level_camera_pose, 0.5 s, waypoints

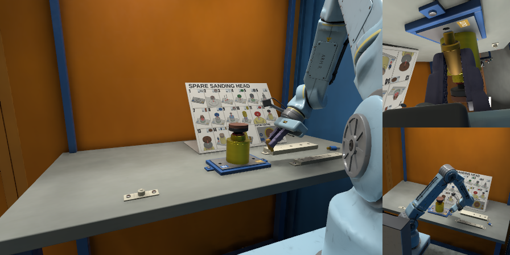R 249 160 602, -68 73 -8, 12 0 -99, 15. Camera 229, 0 18 98, 100 1 0
R562540400432573492512500401015

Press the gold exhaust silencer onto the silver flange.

R550543401425539447558499418000
